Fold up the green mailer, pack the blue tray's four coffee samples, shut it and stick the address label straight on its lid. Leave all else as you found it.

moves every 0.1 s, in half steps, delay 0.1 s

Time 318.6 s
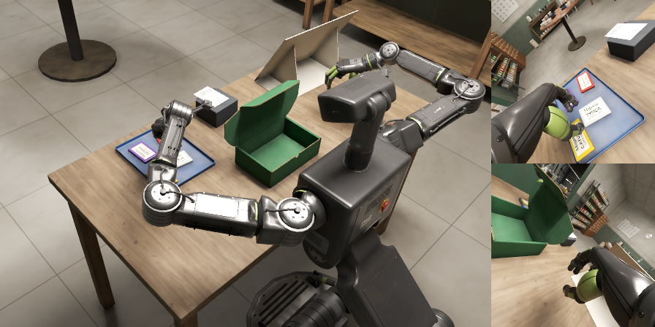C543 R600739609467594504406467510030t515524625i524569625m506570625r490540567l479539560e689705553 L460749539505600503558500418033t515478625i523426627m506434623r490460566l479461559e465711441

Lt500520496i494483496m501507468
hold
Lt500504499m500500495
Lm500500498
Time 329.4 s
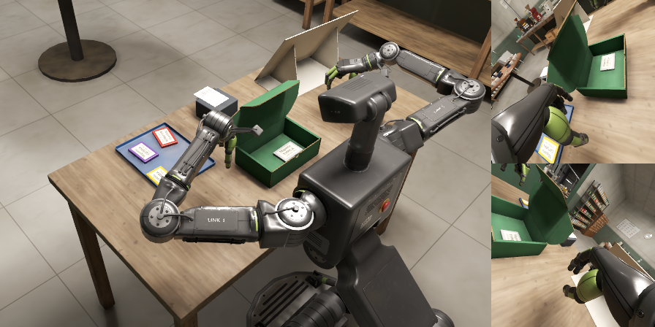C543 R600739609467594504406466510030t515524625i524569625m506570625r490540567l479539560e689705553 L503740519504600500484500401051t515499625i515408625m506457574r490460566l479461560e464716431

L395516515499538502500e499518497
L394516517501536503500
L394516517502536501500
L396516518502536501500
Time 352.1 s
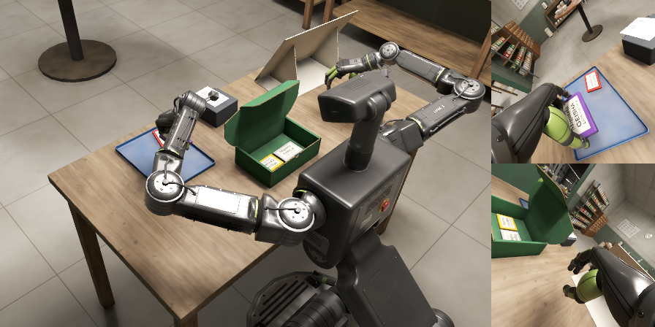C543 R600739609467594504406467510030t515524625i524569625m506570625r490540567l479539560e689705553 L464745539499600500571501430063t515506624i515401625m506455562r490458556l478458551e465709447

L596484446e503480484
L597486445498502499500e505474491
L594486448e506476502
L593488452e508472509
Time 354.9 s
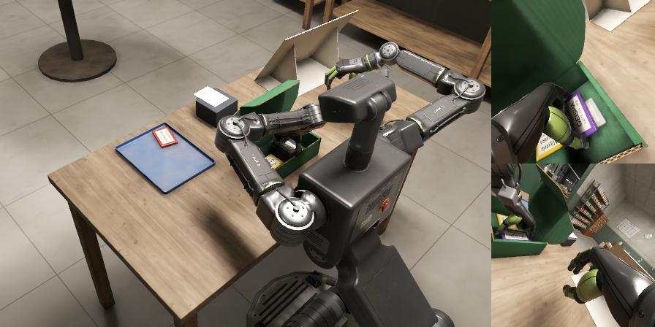C543 R600739609467594504406467510030t515524625i524569625m506570625r490540567l479539560e689705553 L556772565500600500569500428063t516506624i515401625m506455562r490457556l478458551e506714508

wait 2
L498498499t499484502i500514502
Lt500494501i500506501
Lt500501500i500499500
L499490497t500503500i500497500
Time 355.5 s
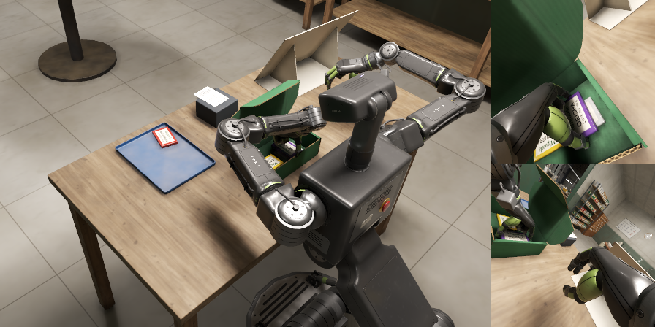C543 R600739609467594504406467510030t515524625i524569625m506570625r490540567l479539560e689705553 L556773565500600500569500428063t516506624i515400625m506455562r490457556l478458551e506716508

L499450497t500504500i500496500
L497410497t500506499i501495499m500501504r500501502l501502502e506450495
L495400490t500503499i501497499m500502507r500502506l501502503e503418484
L488412477i500498499m500501508r500501505l500502505e498402472
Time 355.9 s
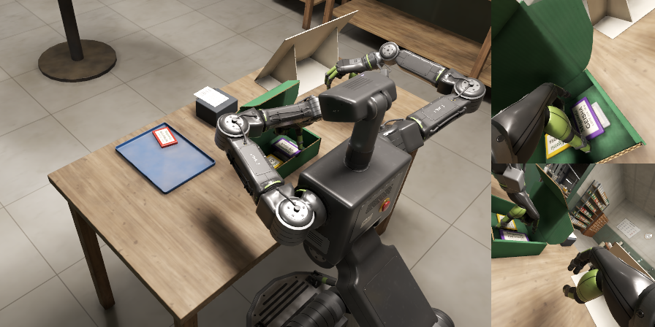C543 R600739609467594504406467510030t515524625i524569625m506570625r490540567l479539560e689705553 L556761565500600500569500428072t516512623i515395624m506456565r490458557l479459552e506711507

L476438450500502500500t499500500m500500506r500501503e477422459
L460468427500504500500m500500505r500500502e457436444
L450488411500504500500r500500502l500500502e442458438
L446496405500504500500r500500502e436482438
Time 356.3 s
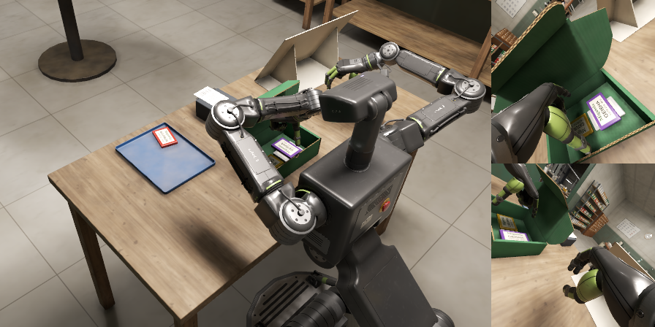C543 R601739609467594504406467510030t515524625i524569625m506570625r490540567l479539560e689705553 L551750556500600500568500427072t515513623i515394623m506456572r490459562l478461556e500693498

L443498407498506499500r500500502l501500502e435496433
L440496412497506501500r500500502l501500502
L433492418499504502500
L430486423500504500500r500501501
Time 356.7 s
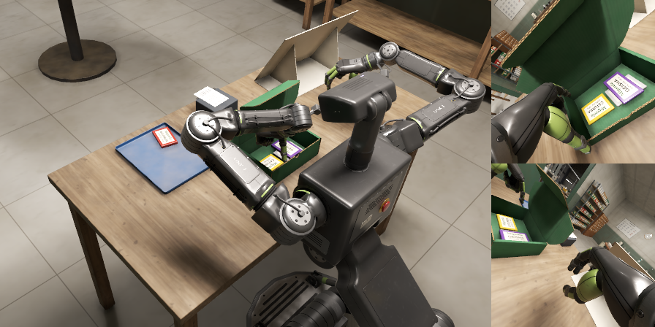C543 R600739609467594504406467510030t515524625i524569625m506570625r490540567l479539560e689705553 L539749536500600501565500424072t515513623i515394623m506457574r490459565l479461559e486691483

L423482430498504499500r500501501
L415478438497504501500
L412474447497506501500e455520375
L409474457e467524377
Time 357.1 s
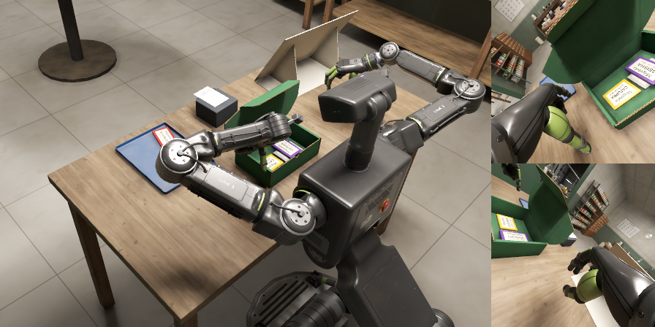C543 R600739609467594504406466510030t515524625i524569625m506570625r490540567l479539560e689705553 L520745519500600500563500422072t515513623i515394623m506457574r490460566l479461559e472694459

L409478469500504500500e478534390
L409484482500504500500e482546410
L410494499500504500500e489544436
L410506514500504500500e493536454
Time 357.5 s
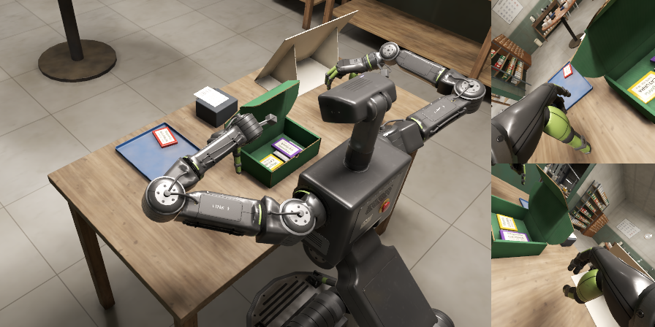C543 R600739609467594504406466510030t515524625i524569625m506570625r490540567l479539560e689705553 L500741514500600500560500420072t515513623i515394623m506457574r490460566l479461559e467701435

L411516531500506500500
L410524545
L414528559502504501500
L422526570502504501500
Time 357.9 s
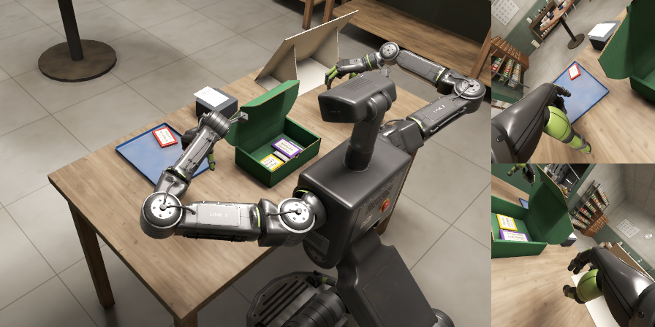C543 R600739609467594504406466510030t515524625i524569625m506570625r490540567l479539560e689705553 L483744520501600500557499418072t515513623i515394623m506457574r490460566l479461559e465709430

L430520577502504501500e496508551
L437514581502504501500e499504563
L443508587502504501500e502502568
L450504591502506501500
